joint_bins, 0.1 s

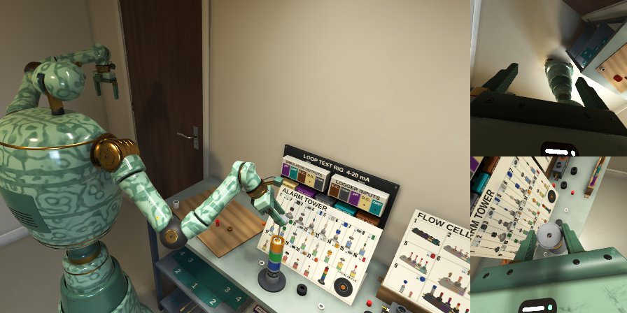R joints -15 45 65 106 61 -116 -112, 210 -763 317, 18 -64 -75, -96 -28 0, 49. L joints 130 37 -111 71 160 -126 75, 518 287 507, 0 0 -100, 0 -100 0, 110. Torso joints 420. Base. Camera -561 -900 943, 82 34 -46, 40 -91 4

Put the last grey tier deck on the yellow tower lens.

128 127 128 128 127 130 127 107 128 128 128 128 128 128 128 255 128 128 128 128
